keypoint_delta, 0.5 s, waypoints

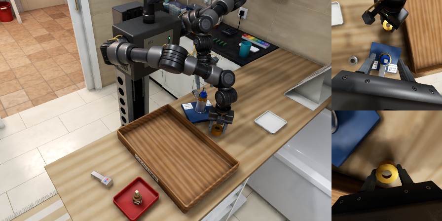R 295 841 807, 0 100 0, 98 0 -21, 55. L 231 693 963, 14 91 -39, -96 3 -28, 62. Base. Camera 1728, 3 67 74, 100 -5 0

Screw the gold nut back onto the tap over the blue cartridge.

R481398549507499483491499516 L556483535496501491516503520 B500500500
